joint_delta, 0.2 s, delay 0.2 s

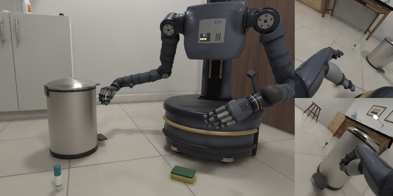R joints -34 16 63 78 -66 70 83, 202 -574 229, 57 7 -82, 81 8 57, 0, tips 15 41 124, 21 51 126, 4 49 125, -12 51 122, -28 53 110. L joints -14 23 -8 112 76 -52 7, 378 81 287, -19 -84 -51, -98 22 1, 96, tips 15 12 123, 21 -106 124, 4 -106 125, -13 -107 122, -28 -104 102. Torso joints 174. Camera 1218 230 506, -87 -45 -19, -46 89 1

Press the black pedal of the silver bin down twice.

R496500503510500499509500t501504499i500497499m500499500r500500500l500500500 L500502501508497497510500 T456
